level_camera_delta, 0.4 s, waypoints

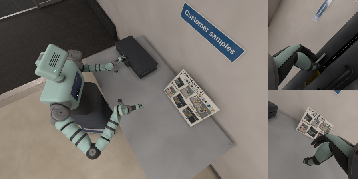R 5 1006 327, 15 96 23, 97 -19 17, 50, tips 13 8 104, 18 70 105, 3 70 105. L -109 1110 899, 74 45 50, -38 89 -25, 12, tips 13 -28 104, 17 -52 106, 3 -52 105. Base. Camera 1207, -1 90 44, 100 2 0

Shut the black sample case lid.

R500500500500500500501t501501500i500499500m500499500 L499506499500500500499t500498499i500500500m500500501 B500500500
